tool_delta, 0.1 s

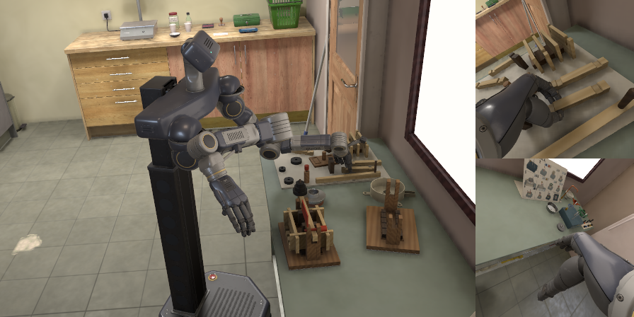R -53 789 1089, 0 100 0, 64 0 -77, 96, tips 15 -12 123, 21 106 124, 4 106 125, -13 107 122, -28 104 102. L 445 1097 1876, 27 96 -1, -5 0 -100, 19, tips 15 -29 125, 24 -63 126, 6 -64 125, -10 -40 66, -21 -40 59. Base. Camera 1908, -3 48 88, 100 7 0

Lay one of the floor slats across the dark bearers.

R500500500 L502500493500500500484t500500499i499502499m500504500r500500500l500500500 B500500500
